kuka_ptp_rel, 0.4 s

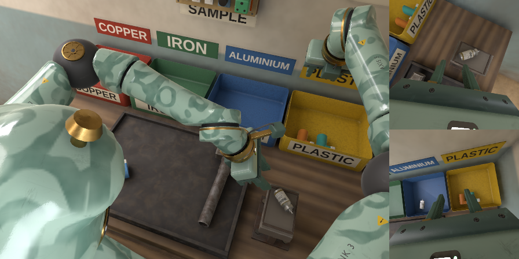R joints 120 25 -101 54 -108 82 -3, 736 -217 254, 50 7 -86, 16 -99 1, 48. L joints 118 -2 -105 92 -105 51 13, 472 -180 130, 24 -51 -83, -94 -33 -7, 40. Torso joints 263. Base. Camera 86 -189 711, 58 29 -76, 45 -89 0

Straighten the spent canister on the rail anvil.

L: PTP_REL {A1 -4.47, A2 -1.19, A3 4.78, A4 -8.85, A5 13.95, A6 3.76, A7 -31.94}
